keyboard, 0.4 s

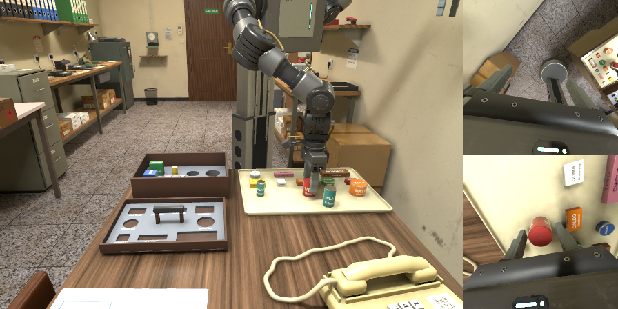R 254 447 856, 0 100 0, -5 0 100, 58. L 817 -78 1254, 0 100 0, -80 0 -60, 110. Base. Camera 489, 0 37 93, 100 0 0

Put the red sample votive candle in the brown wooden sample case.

R> x25
